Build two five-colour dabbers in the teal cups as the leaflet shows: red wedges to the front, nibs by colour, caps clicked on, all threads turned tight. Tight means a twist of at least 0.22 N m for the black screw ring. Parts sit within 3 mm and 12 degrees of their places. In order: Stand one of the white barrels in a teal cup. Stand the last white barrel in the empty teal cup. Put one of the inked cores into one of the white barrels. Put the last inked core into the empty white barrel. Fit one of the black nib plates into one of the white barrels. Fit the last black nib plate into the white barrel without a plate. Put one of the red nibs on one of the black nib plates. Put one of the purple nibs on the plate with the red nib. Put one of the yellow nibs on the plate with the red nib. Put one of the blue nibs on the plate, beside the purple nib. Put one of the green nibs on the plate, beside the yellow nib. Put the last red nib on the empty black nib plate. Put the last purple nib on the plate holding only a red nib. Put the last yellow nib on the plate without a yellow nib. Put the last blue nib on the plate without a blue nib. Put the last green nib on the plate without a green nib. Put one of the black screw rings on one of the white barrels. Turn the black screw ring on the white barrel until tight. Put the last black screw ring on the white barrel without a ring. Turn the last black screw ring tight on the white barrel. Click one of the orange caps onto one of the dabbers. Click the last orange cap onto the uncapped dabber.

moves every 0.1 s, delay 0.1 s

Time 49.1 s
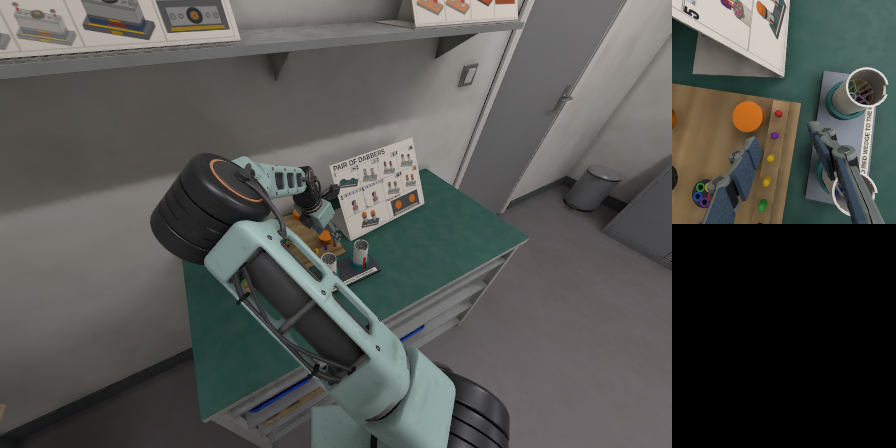C543 R493653398521594527581498442060e469544302

R446517519492477505500
R447518519492478505500e507525529
R449519518491478504500e506533530
R455518516492480503500
R463516513494484503500
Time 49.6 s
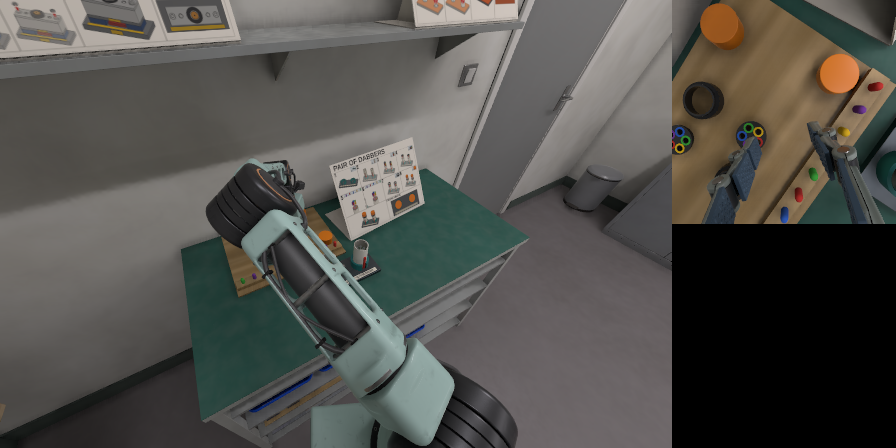C543 R465663408505599515598498480060e474556317

R473514509496488502500
R482511506497491501500
R490507504498495501500
hold
R499501500
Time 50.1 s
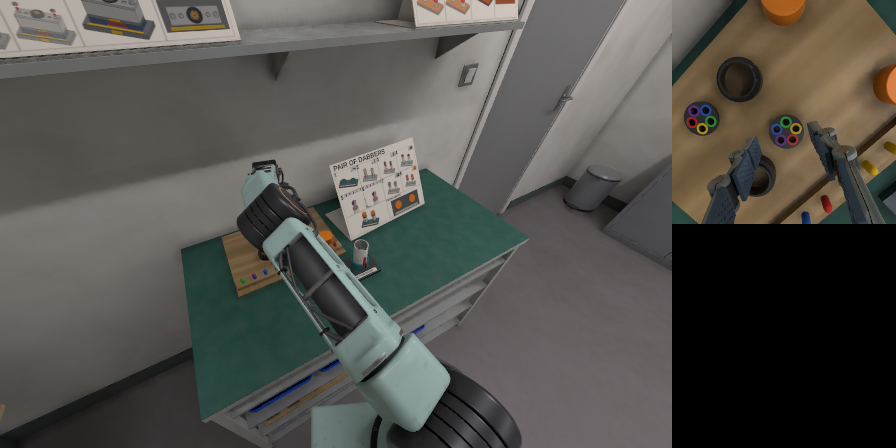C543 R454669412501600508600499497060e477570326

hold
R500500500
hold
R501502500
R502509501
R503516502
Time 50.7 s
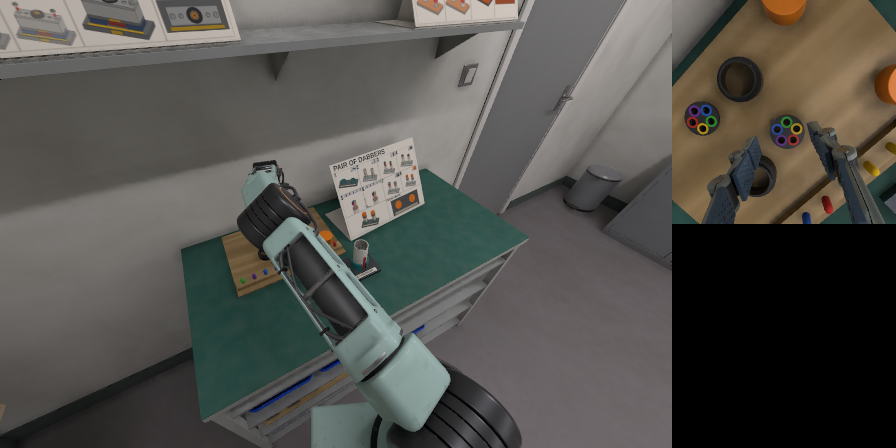C543 R454669412501600509600500497060e477570327

R503518501
R501514500
R500507500501500501500
hold
R500500500500500500500
